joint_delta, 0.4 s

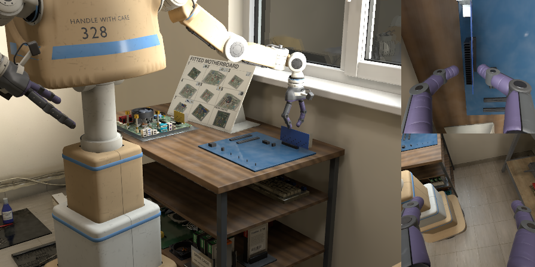R joints 24 90 -24 118 -52 34 153, 324 -311 369, 19 74 -65, 93 -35 -12, 126, tips 0 -74 146, 0 74 147. L joints 16 43 59 36 -35 -80 46, 215 718 93, 0 0 -100, -17 -98 0, 27, tips 0 22 146, 0 -21 146. Torso joints 626. Base. Camera 1281 -862 651, -67 68 -30, 71 70 -1

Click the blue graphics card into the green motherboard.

L513512459426557564461499t500500500i500500500 B500500500
